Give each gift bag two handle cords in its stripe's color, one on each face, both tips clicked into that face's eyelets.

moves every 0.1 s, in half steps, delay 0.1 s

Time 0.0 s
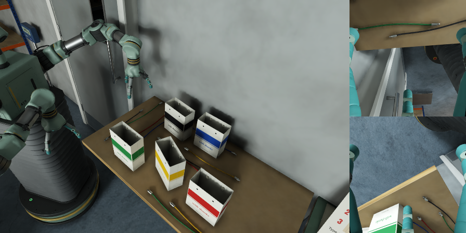C543 R379700425500600500527500596142t500418647i571541647m429541647e358654359 L458676499500600500473500404142t500582647i571459647m429459647e407621548

R497498501 L497498501
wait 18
R498494499 L496492500
R498482499e500486500 L496482500e503488493
R498466499e500470500 L496466500e503472493
R497448501e500452500 L497450501e503456493
R497438501e500442500 L497436501e502448490
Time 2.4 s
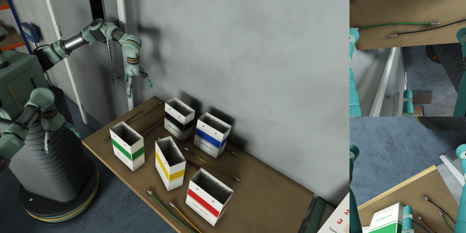C543 R379698424500600500527500596142t500418647i571541647m429541647e358652359 L457674499500600500474500404142t500582647i571459647m429459647e406619548

R497436501e500442500 L497434501e502446490
R497440501e500446500 L498440499e504448491
R497442501e500446500 L496444499e504448491
R497446501e500448500 L498446499e503450493
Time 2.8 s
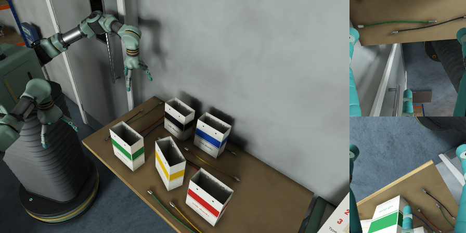C543 R379687425500600500527500596142t500418647i571541647m429541647e358642359 L457663499500600500473500404142t500582647i571459647m429459647e406609548

R497444501e500448500 L497444501e503450493
R497446501e500448500 L497444501e503452493
R497446501e500450500 L496446500e505452493
R497448501e500450500 L496446500e504452495
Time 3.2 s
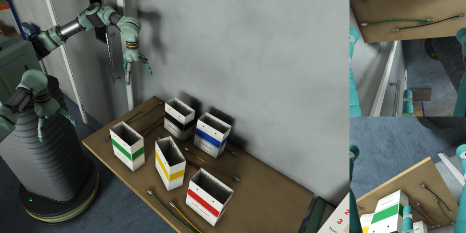C543 R379678425500600500527500596142t500418647i571541647m429541647e358633359 L458654498500600500473500404142t500582647i571459647m429459647e406600547

R497452501e500452500 L496452500e506452496
R497462501e500462500 L497464501e506462496
L497480501
hold
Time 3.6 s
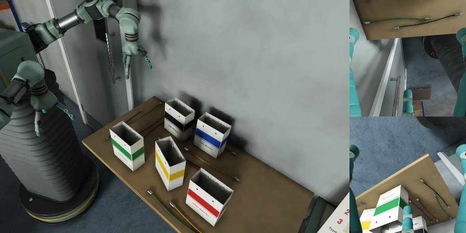C543 R379670425500600500527500596142t500418647i571541647m429541647e358624359 L457646498500600500474500404142t500582647i571459647m429459647e406591548

R498498499
hold
hold
hold
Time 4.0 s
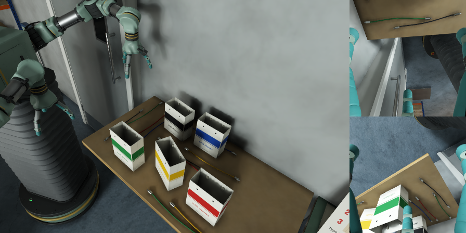C543 R379669425500600500526500596142t500418647i571541647m429541647e358623359 L458645498500600500474500404142t500582647i571459647m429459647e407590548

R499496491500492500500t500504500i497498500m503498500 L488496502499508497500t500496500i496502500m504502500
R502496475500482500500t500512500i490494500m510494500 L481496503496518494500t500488500i489506500m511506500
R508498449500464500500i490494500m510494500 L468496504491536490500t500488500i490506500m510506500
R512498423500446500500t500510499i491495499m509495499 L453496505489552485500t500490500i491506500m509506500
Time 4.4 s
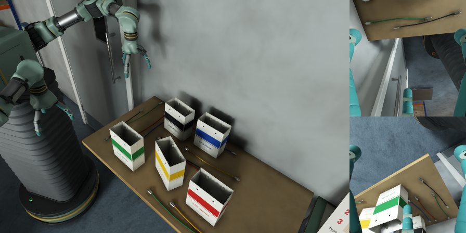C543 R379669423500600500523500597137t500423647i566538647m434538647e357623358 L457645498501600499470500405137t500577647i566462647m434462647e406590550

R517498399500428500500t500506500i491495500m509495500 L439496506489568480500t500494500i491506500m509506500
R521496383501416498500t500505500i490495500m510495500 L428494508489578474500t500495500i490506500m510506500
R522498382501414498500t500505500i490494500m510494500 L425494509490584470500t500495500i490505500m510505500
R519498389498418499500t500506500i490494500m510494500 L423496508491586468500t500494500i490505500m510505500
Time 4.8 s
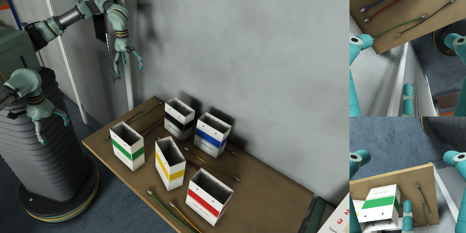C543 R382669408500600500485500599111t500434647i554531647m446531647e344620349 L448645499511599491438500422110t500565647i554469647m446469647e402591563

R516498412498434499500t500508500i490494500m510494500 L425498509494586465500t500492500i490505500m510505500
R514498439498452499500t500508500i490494500m510494500 L428498514495584464500t500492500i490506500m510506500
R501498530500516500500t500509500i490494496m510494496 L501504507500502500500t500491500i490506496m510506496
Rt500509500i490494491m510494491 Lt500491500i490506491m510506491
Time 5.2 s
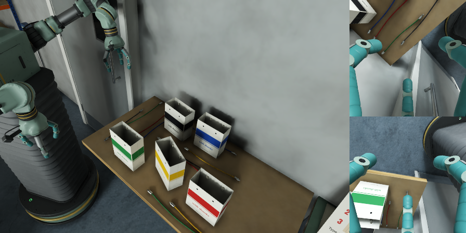C543 R385670390500600501446499584087t500443647i542524647m458524647e334617344 L441644499518597484419506442087t500557647i542476647m458476647e399592572

Rt500509500i489494487m511494487 Lt500492500i489506487m511506487
Rt500511496i490494490m510494490 L497498503499504497500t500489496i490506490m510506490
R498496506t500512491i490495494m510495494 Lt500488491i497502494m503502494
Rt500512488i491495498m509495498 Lt500488489i497502498m503502498
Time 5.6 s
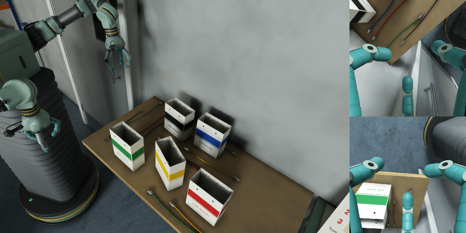C543 R384670396500600501458499591057t500455646i528516635m472516635e337618345 L441645499518597484418505442057t500545646i528484635m472484635e399592572

Rt500512490i495497499m505497499 Lt500489489i498501499m502501499
Rt500509494i496497500m504497500 L500500506499498502500t500489496i494504497m506504497
Rt500507498 Lt500505504i499501500m501501500
Rt500505499i498499500m502499500 Lt500504502
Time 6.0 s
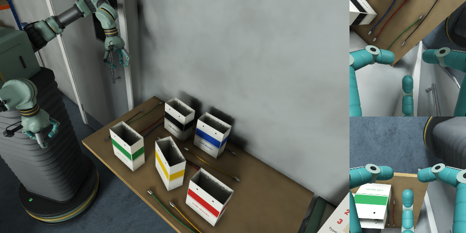C543 R384670395500600501458499591035t500471633i520512633m480512633e337618345 L441645499518597484417506444041t500530634i524486632m476486632e399592572

Rt500505500 Lt500500497i501499501m499499501
Rt500504500 Lt500495495
Rt500504499i497499498m503499498 Lt500495497
Rt500500499i499500500m501500500 Lt500492496i488507493m512507493 B502493506
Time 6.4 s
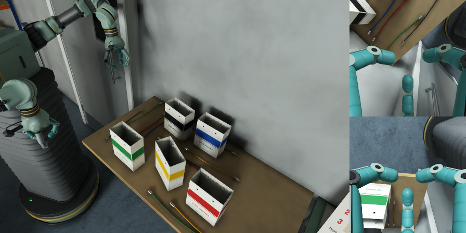C543 R384670396500600501458499591028t500477633i519511633m481511633e337618345 L441645499518597484418506444042t500531634i524486632m476486632e399592572

Rt500502499i496497498m504497498 Lt500499499i501500500m499500500 B506483516
Rt500500501i501500501m499500501 Lt500501500i503499501m497499501 B511470529
Rt500501501 B515460539
Lt500501501 B518451547
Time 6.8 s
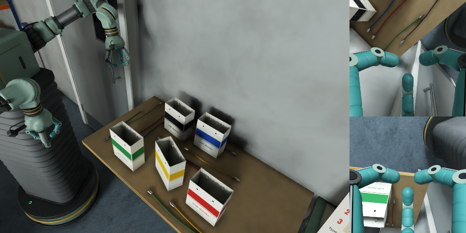C543 R388669395500600500455500589023t500479632i516509632m484509632e342618340 L441645501518597484420505440035t500527632i522488631m478488631e396593569

Li501499501m499499501 B521444553
B523440558
B524438561
B524438561
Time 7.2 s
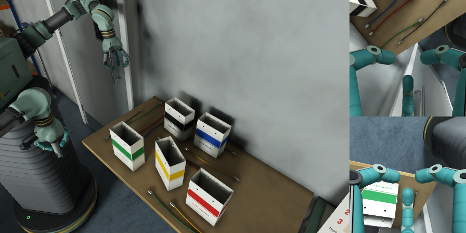C543 R402670383500600501443499582025t500479633i518510633m482510633e365619324 L439645495520597487430506429040t500528633i525486633m476486633e385592559

L500498506500500500500 B523441558
B521446553
B517454546
L493498506 B513463537
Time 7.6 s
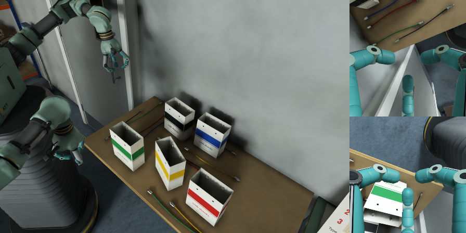C543 R421670376499600501430499571025t500479633i518510633m482510633e393618312 L439645492522597491442506419041t500528633i525486633m475486633e374592546

B509474526
B505485514
B504492508
B507489512
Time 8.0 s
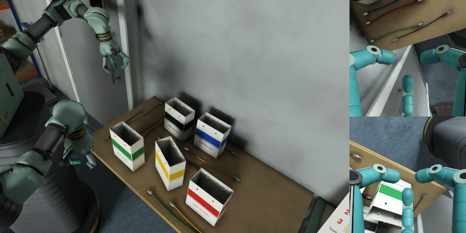C543 R430670373499600501424499565025t500479633i518510633m482510633e408618307 L438645490523597493449506414041t500528633i525486633m475486633e369592540

B514478525
B522465540
B530455551
B535449558
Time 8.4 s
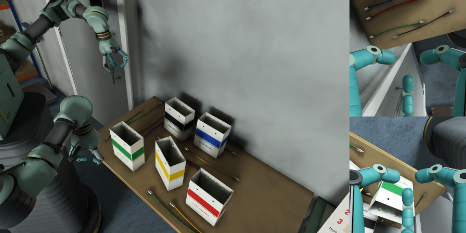C543 R437669376500600500420500560025t500479633i518510633m482510633e420618306 L438645494524597494455505411041t500528633i525486633m475486633e368592535

B537446561
B537446562
R489492511498498499500 B535449558
R488492508 B530456551
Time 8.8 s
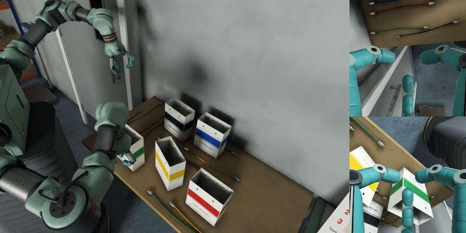C543 R463670375499600501411499546025t500479633i518510633m482510633e456619306 L445645491523597499470506405041t500528633i525486633m475486633e366592524

B523465541
B516476528
B508488514
hold
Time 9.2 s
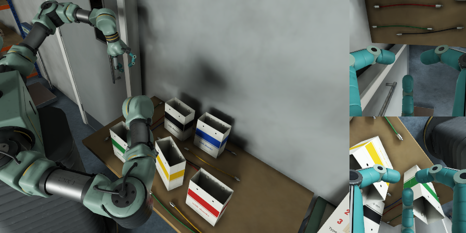C543 R479670381499600500406499534025t500479633i518510633m482510633e481618311 L447645494524597501482506402041t500528633i525486633m475486633e364592516

hold
hold
hold
hold
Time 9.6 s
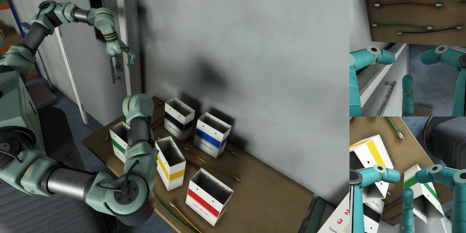C543 R478669382500600500406500534025t500479633i518510633m482510633e482618311 L445645495524597501482506402041t500528633i525486633m475486633e364592516

hold
hold
hold
hold
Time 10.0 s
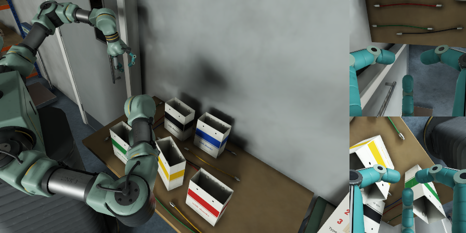C543 R480670381499600500406499534025t500479633i518510633m482510633e482618311 L447645494523597501482506402041t500528633i525486633m475486633e365592515

hold
hold
R501510498500498500500 L493498495501508496500
R503528497 L489498489504516495500
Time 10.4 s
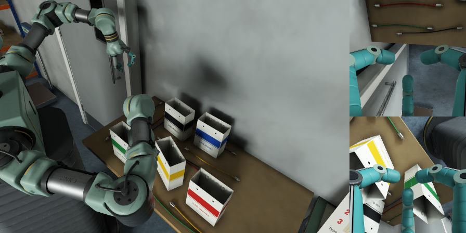C543 R479669381499600500406499534025t500479633i518510633m482510633e482618311 L446645494524597501482506402041t500528633i525486633m475486633e365592515

R506560496500494500500 L476498480509534489500
R507586494500492500500 L464496471516550483500
R511616494500488500500 L451498461522566477500
R514632493501486498500 L446496457528574473500
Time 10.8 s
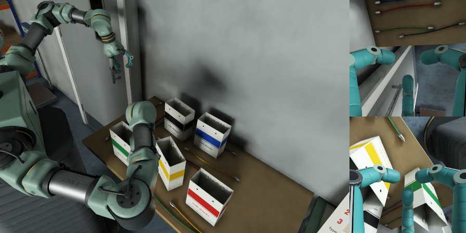C543 R481678381499600500405499531025t500479633i518510633m482510633e482623311 L443645492529596501467511406041t500528633i525486633m475486633e360593517

R516642493501484498500 L444498456530576473500
R516642493501484498500 L448498458532572474500
R514630493500486500500 L458498466528558479500
R511612494501488498500 L468498472522544483500
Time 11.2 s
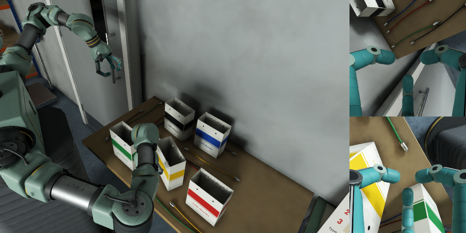C543 R483702380499600500403499523025t500479633i518510633m482510633e482636310 L435645485545589501434534433041t500528633i525486633m475486633e348597520

R509580495 L481498484513526490500
R505552498501494498500
R503522499 L495498496503504499500
R499508497
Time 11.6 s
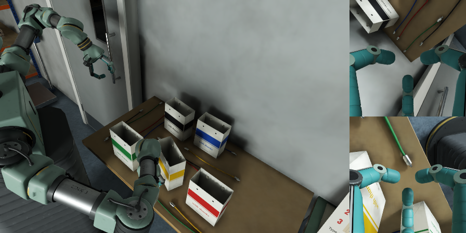C543 R485718379500600500401500517025t500479633i518510633m482510633e481644310 L431645481552585500425546451041t500528633i525486633m475486633e343599521

hold
hold
hold
hold
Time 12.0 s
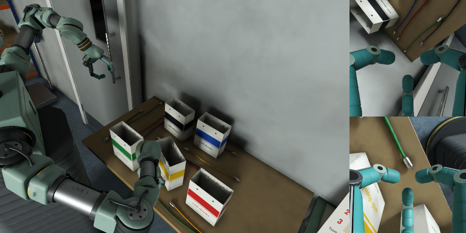C543 R485720379500600500401500516025t500479633i518510633m482510633e481645310 L431645481552585501425546452041t500528633i525486633m475486633e343599521

hold
R498496499 L498496499
R498494499 L496494499
hold
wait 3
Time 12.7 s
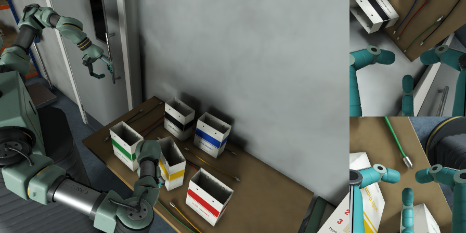C543 R485719379500600500401500516025t500479633i518510633m482510633e481645310 L431644481552585501425546452041t500528633i525486633m475486633e343599521

R499506497
R500518496
R502536494500502500500
R502550494
R502552494
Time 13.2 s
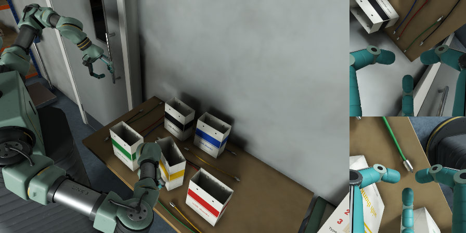C543 R486723378500600500401500517025t500479633i518510633m482510633e481646310 L431644481552585501425546452041t500528633i525486633m475486633e343599521

R501544496
R501532496
R499526497
R498520499e501506507
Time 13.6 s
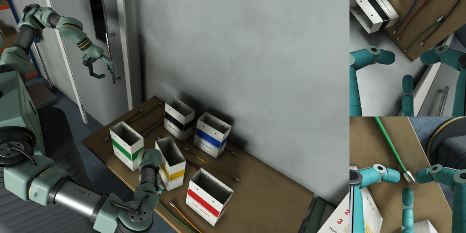C543 R486731378500600500401500517025t500479633i518510633m482510633e480651311 L431644481552585501425546452041t500528633i525486633m475486633e343599521

R498518499
R498510499
R498506499
hold
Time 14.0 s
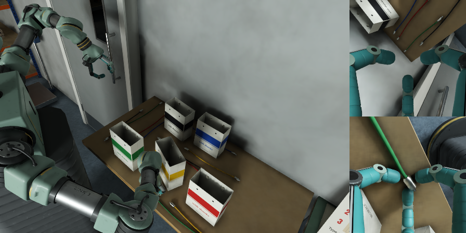C543 R486734378500600500402500517025t500479632i518510632m482510632e480652312 L430644481552585501425546452041t500528633i525486633m475486633e343599521

hold
Rt500504500i496498500m503498500
R498500499t500505500m504498500
Ri496498500
Rt500504500i496498500m504498500
Ri496498500m504498500
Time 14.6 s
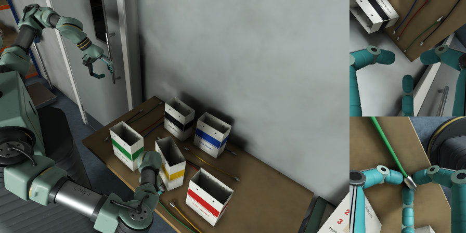C543 R486734378500600500402500517017t500484632i515508632m485508632e480652312 L431644481552585501425546452041t500528633i525486633m475486633e343599521

Rt500499500i499500500m500499500
R497500497t500500499i497499498m502499498
Rt500503497i495497496m505497496
Rt500505497i493497495m507497495
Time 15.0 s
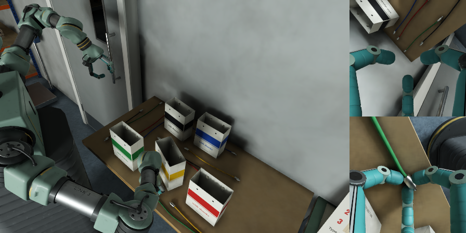C543 R486734378500600500401500517015t500484632i513507632m486507632e480652312 L431644481552585501425546452041t500528633i525486633m475486633e343599521

R499498497t500504498i494497496m506497496
R499496497t500504498i493496496m506497496
R502490494m506497497
R512474487
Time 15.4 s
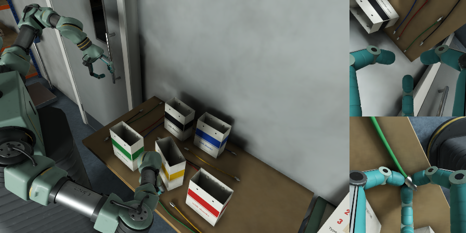C543 R486734378500600500402500517012t500486631i513508631m488505630e480652312 L431644481552585501425546452041t500528633i525486633m475486633e343599521

R522454478
R538430466m505500498
R549412453t500504498
R561400445
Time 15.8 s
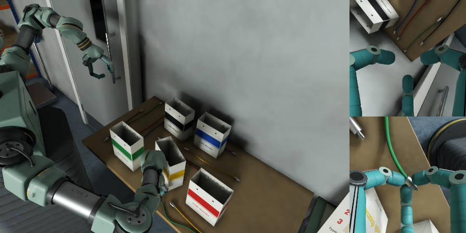C543 R491726374500600500401500517011t500486631i513508632m489504630e480648308 L431644481552585501425546452041t500528633i525486633m475486633e343599521

R566396438m505500498
R569398435i492495496
R573402432
R575408431m505500498
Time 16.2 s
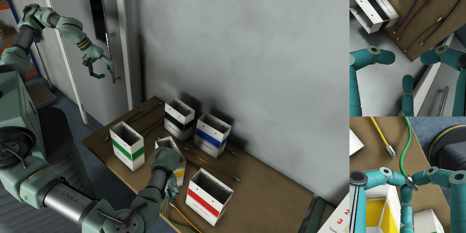C543 R503709363500600500401500517010t500487631i513508632m489503630e477638300 L431644481552585501425546452041t500528633i525486633m475486633e343599521

R578412428
R581416427
R583420423
R583424423
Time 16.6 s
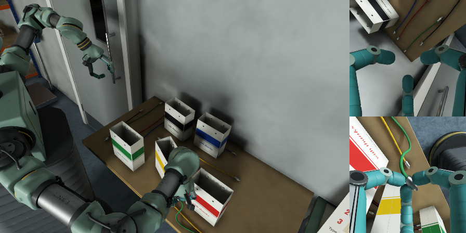C543 R517694351500600500402500517010t500487631i513508632m489503631e475630294 L431644481552585501425546452041t500528633i525486633m475486633e343599521

R580424424
R572420434500500496500
R558412448499500493500
R535400467498500488500
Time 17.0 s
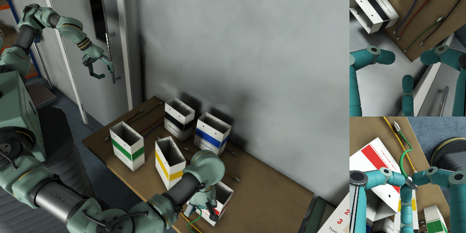C543 R531681338500600500402500517010t500487631i513508632m489503631e475624294 L431644481552585501425546452041t500528633i525486633m475486633e343599521

R515388484499500487500
R500380500499500487500
R488378513501500487500
R481378527503498488500
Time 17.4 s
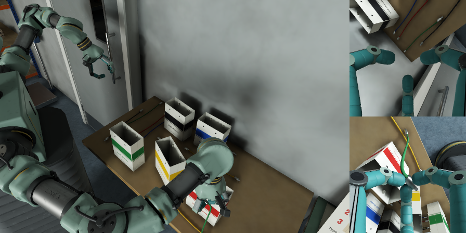C543 R534663335508600500402507518010t500487631i513508632m489503631e474617294 L431644481552585501425546452041t500528633i525486633m475486633e343599521

R474378537503498488500
R467376549506498491500
R460376562507496492500
R453376574509496495500
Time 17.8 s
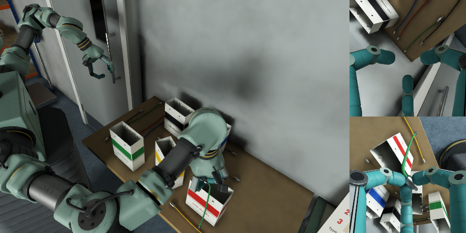C543 R531642342514599503402513517010t500487631i513508632m489503631e472608295 L431644481552585501425546452041t500528633i525486633m475486633e343599521

R446376586510496496500
R440376596512496498500
R435376608513494499500
R430382616514492502500
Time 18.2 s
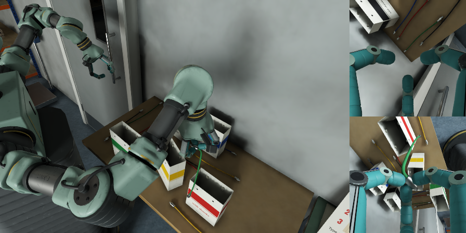C543 R522621357516598509402515515010t500487631i513508632m489503631e472596302 L431644481552585501425546452041t500528633i525486633m475486633e343599521

R426390621516492502500
R426410621517494505500
R426432621518494509500
R427460622517492511500
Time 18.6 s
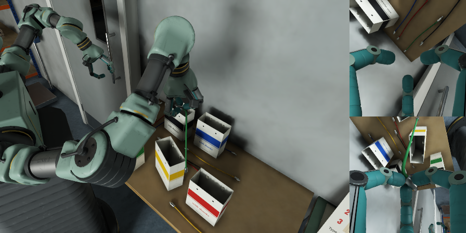C543 R510603378514597519401512512010t500487631i513508632m489503631e471585315 L431644481552585501425546452041t500528633i525486633m475486633e343599521

R427480622517492516500 L499498497
R428494620517492516500
R428498620519492518500
R428498620519492516500
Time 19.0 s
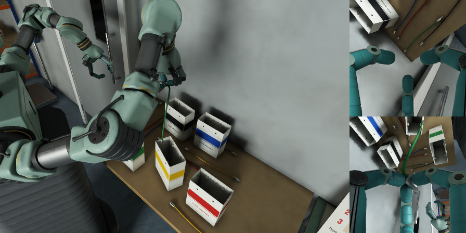C543 R497599400505596529400503509010t500487631i513508632m489503631e474583328 L431644481552585501425546452041t500528633i525486633m475486633e343599521

R426498619519492516500 L499498497
R426498619519492516500 L503500493500502500500
R426500619519492516500 L513504484502504501500
R430500614517492516500 L530512469506508500500
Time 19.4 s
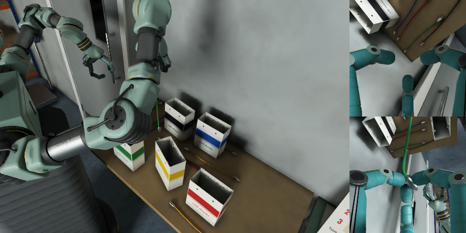C543 R484599422494592539400492503010t500487631i513508632m489503631e477587342 L431645480552585500425546452041t500528633i525486633m475486633e343599521

R435500608518492514500 L547520454510512502500
R443498593516494513500 L564528437513514501500e604472477
R449498583515494510500 L574530428513518501500
R457498569511496509500 L579532422514518502500
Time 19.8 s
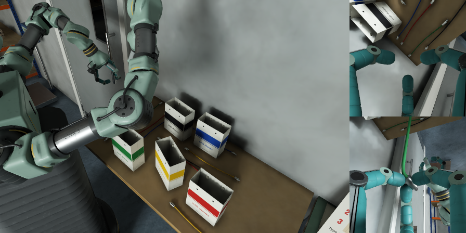C543 R473599441485587547401484498010t500487631i513508632m489503631e478591356 L440648473551586502422548460041t500528633i525486633m475486633e354596519

R461498560510496506500 L577534421514520502500
R468498547509498506500 L576534425514518502500
R474498537509498506500 L572532428513518501500
R481498525 L561526440511516500500
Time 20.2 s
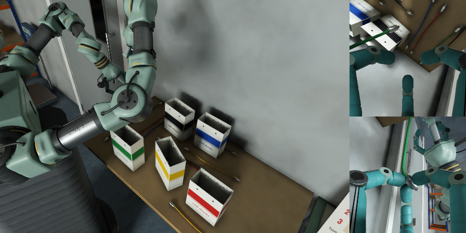C543 R467599452480583552402480495010t500487631i513508632m489503631e476593366 L453655460550586503417549473041t500528633i525486633m475486633e376592511

R488498514 L547518452509512499500
R491498505502498501500 L527510470504508500500
L513504484503504499500
hold
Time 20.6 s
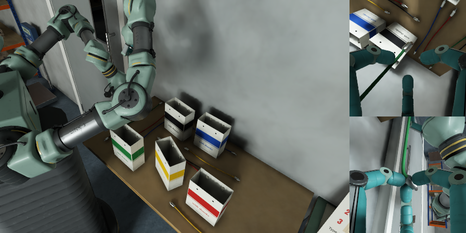C543 R465599455478582553403478493010t500487631i513508632m489503631e476595369 L461658453550586504415550481041t500528633i525486633m475486633e389592504

hold
hold
hold
hold
